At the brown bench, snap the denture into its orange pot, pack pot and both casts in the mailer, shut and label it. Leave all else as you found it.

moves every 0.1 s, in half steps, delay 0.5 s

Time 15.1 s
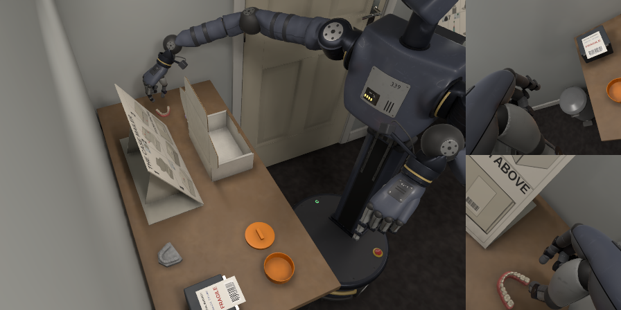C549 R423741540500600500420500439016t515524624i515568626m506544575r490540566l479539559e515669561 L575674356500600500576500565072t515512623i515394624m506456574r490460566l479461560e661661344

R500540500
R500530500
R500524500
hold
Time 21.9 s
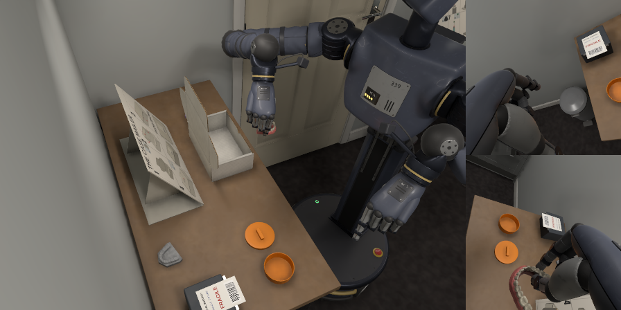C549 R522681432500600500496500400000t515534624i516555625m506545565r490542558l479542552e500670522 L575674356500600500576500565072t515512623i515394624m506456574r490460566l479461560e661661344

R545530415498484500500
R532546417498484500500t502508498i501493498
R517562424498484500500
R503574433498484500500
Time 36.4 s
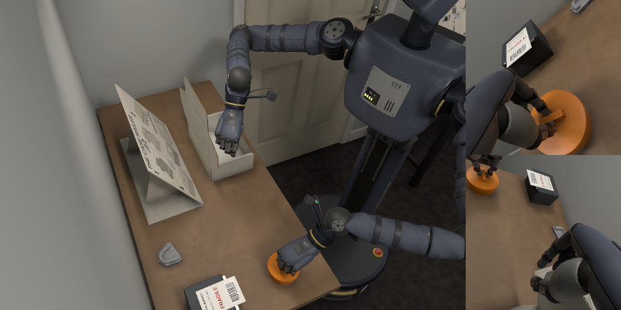C549 R499711441500600501475500403005t515532625i516561626m507543574r490540566l478539560e506676543 L535750365490599495591511541002t515468624i517447626m506455563r490457556l478459551e641695354

hold
Lt502487496i502512495
Lt501496499i501504499
Lt500501500i500499500
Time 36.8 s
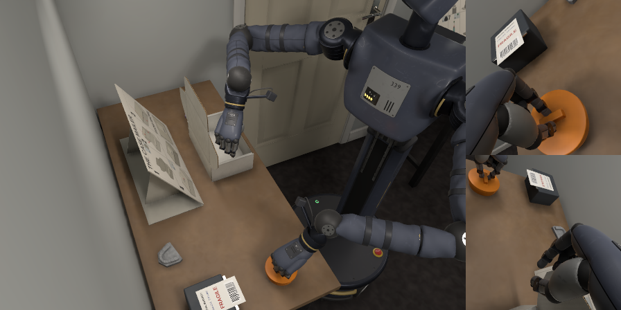C549 R499711441500600501475500403005t515532625i516561626m507543574r490540566l478539560e506676543 L534752365499600500591501541002t515468624i517447626m506455563r490457556l478459551e634693354

Lt500502500i500498500
Lt500503500i499497500
Lt500504500i499496500
Lt500507500i498486499m500500502r500502504l500501502
Lt500503500i499485499m500501507l501502505
Lt500499500m500501505r500502507l500501504
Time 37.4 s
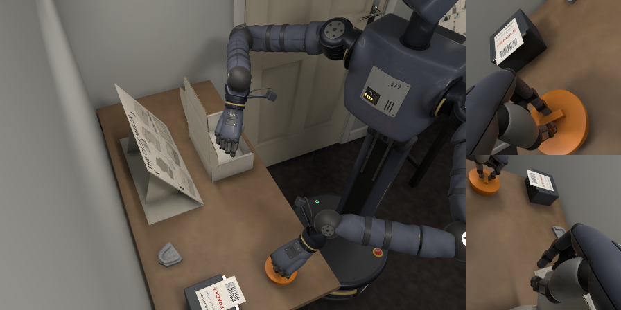C549 R499711441500600500475500403005t515532625i516561626m507543574r490540566l478539560e506676543 L534752365500600500591500541005t515470624i517445626m506455563r490457556l478459551e634693354

Li500498500r500500504
Li500502501m500501504r500500502l500500502
Lr500500502
Li500502500r500501503
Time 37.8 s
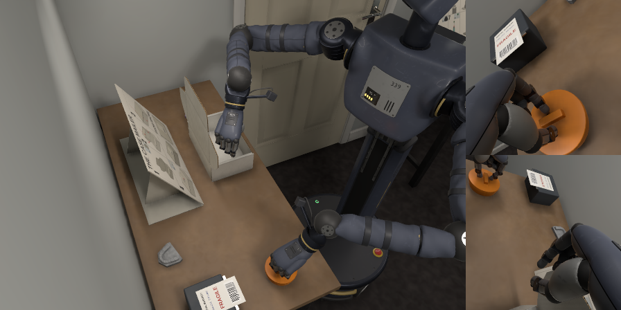C549 R499711441500600500475500403005t515532625i516561626m507543574r490540566l478539560e506676543 L534752365500600500591500541015t515476624i515437625m506455564r490458558l478459553e634693354

Lm500500502r500500502l501501503
Lm500499502r500500502
L502504500
L502508500
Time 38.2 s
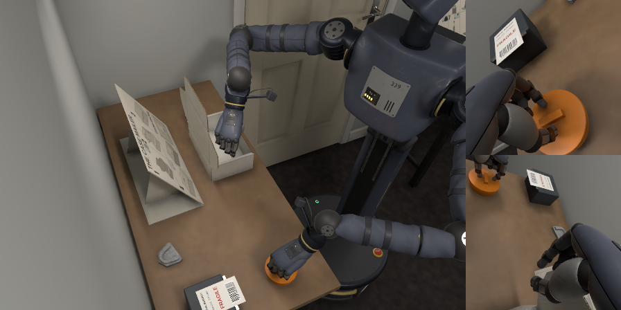C549 R499711441500600500475500403005t515532625i516561626m507543574r490540566l478539560e506676543 L534752365500600500591500541015t515474624i515431626m506457571r490459563l478460557e634693354

L502510500
L500512500
L500514498
Li500501500
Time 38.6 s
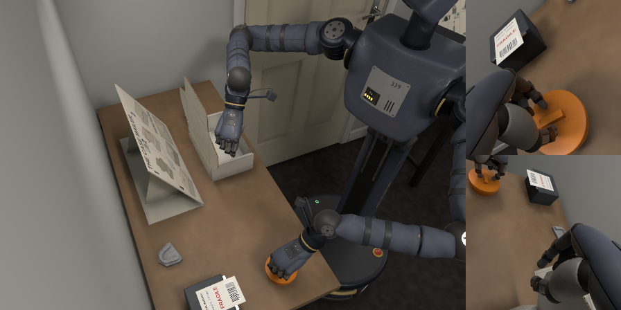C549 R499711441500600501475500403005t515532625i516561626m507543574r490540566l478539560e506676543 L534752365500600500591500541014t515474624i515432625m506457573r490460566l479461560e634693354

hold
hold
L502516498
L502518498t501500500
hold
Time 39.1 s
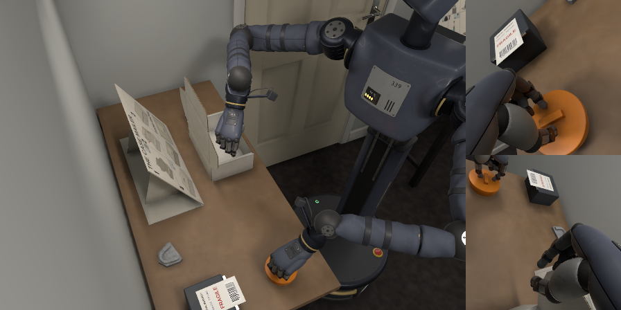C549 R499711441500600500475500403005t515532625i516561626m507543574r490540566l478539560e506676543 L533752365499600500591500541014t515474624i515432625m506457574r490460566l479461560e634693355

hold
hold
Li499500501
hold
Lt501499501
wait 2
L504512499t502498500i500499500
L504506499
L502498498i500499499
L502494498
L500492500t500501500
hold
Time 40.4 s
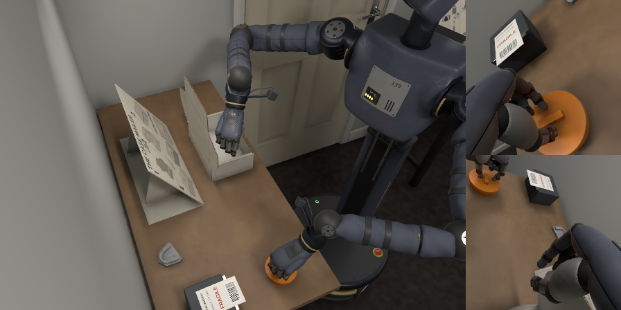C549 R499711441500600500475500403005t515532625i516561626m507543574r490540566l478539560e506676543 L533752365499600500591501541014t515474625i515433626m506457574r490460566l479461560e634693355

Lt499501499i500501500
hold
Lt499500500
hold
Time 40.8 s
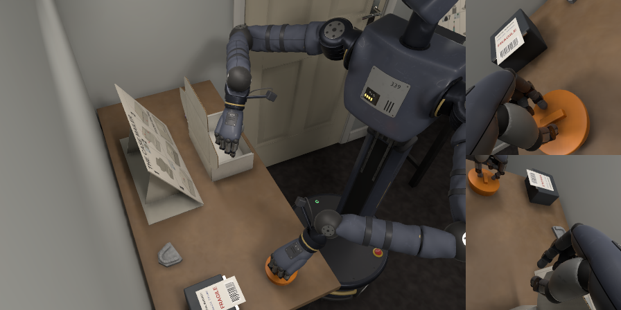C549 R499711441500600501475500403005t515532625i516561626m507543574r490540566l478539560e506676543 L534751364500600500591500541013t516473625i515432625m506457574r490460566l479461560e634693354

hold
L500504500t500495500i500504500
L500508500
Lt500495500i500504500
Lt500495500i500504500
Lt500495500i501504500
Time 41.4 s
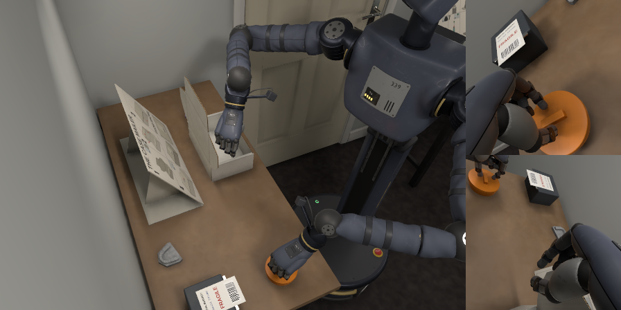C549 R499711441500600500475500403005t515532625i516561626m507543574r490540566l478539560e506676543 L534751365500600500591500541014t515474624i515433625m506457574r490460566l479461560e634692354

Lt500495500i501504500
Lt500495500i501504500
Lt500499500i500501500
Lt501493497i501507497m500500499r500500499l500500499
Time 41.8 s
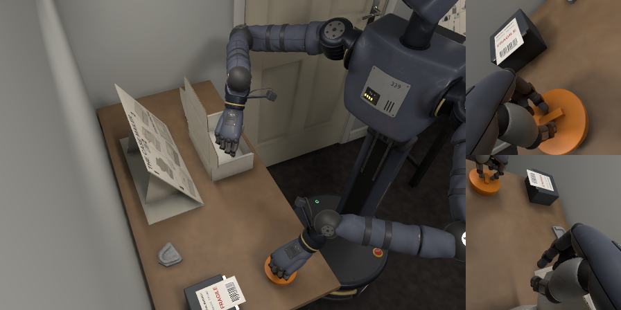C549 R499711441500600501475500403005t515532625i516561626m507543574r490540566l478539560e506676543 L534752365500600500591500541007t515469625i515437625m506457574r490460566l479461560e634693355

L500502500t501486495i502513495m500500497r500500497l501500497
Lt501483493i502516494
Lm500500497r500500497l501499497
R500496500 L502496500t502484494m500500497r500500497l501500497
R500476500 L502478500m500500497r500500497l500500498
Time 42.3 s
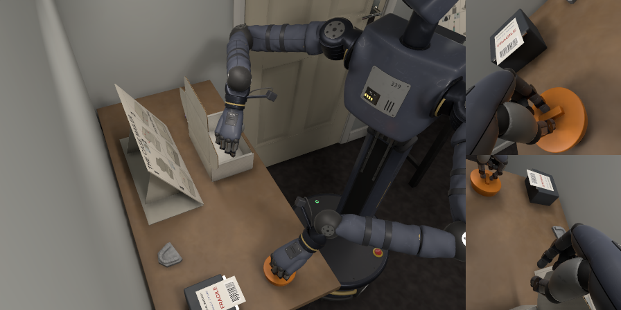C549 R499711441500600500475500403005t515532625i516561626m507543574r490540566l478539560e506676543 L534752365500600500591500541001t515465625i516440626m506457574r490460566l479461560e634693355

R500450500 L502458502m500500497r500500497l500500498
R500426500 L504448511500498500500e500476488
R502408500 L512448521500496500500m500500497r500499497l500499498e502476488
R502404500 L525448539500490500500
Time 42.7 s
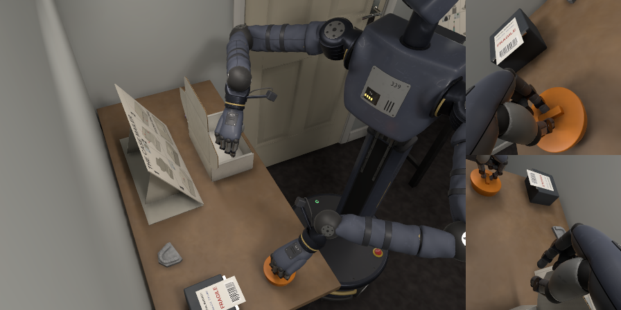C549 R499711441500600501475500403005t515532625i516561626m507543574r490540566l478539560e506676543 L534752365500600500591500541000t515463624i516442625m506456571r490460563l479461557e634693355

R500408500 L536450558500486500500m500500497l500499498
R500428500 L540450569500484498500r499499498
R500450500 L541452571500484498500
R500474502e496484497 L540454569500484500500m500499498r500499499l500499499
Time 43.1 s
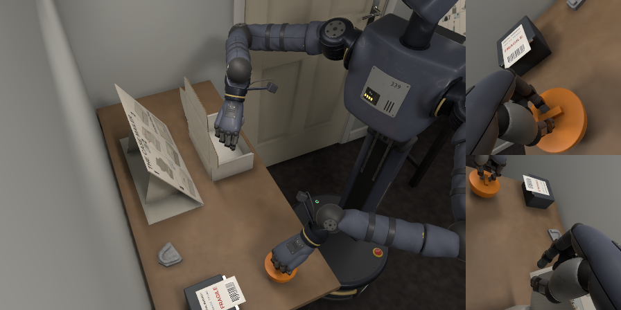C549 R499701441500600500475500403005t515532625i516561626m507543574r490540566l478539560e505673542 L534745366500600500591500542000t515463624i516442625m507456567r490460560l479461554e634690353

L537458564500486498500
R500500500 L527466550500490498500e475494505
L518478534500492498500e479492504
L509490516
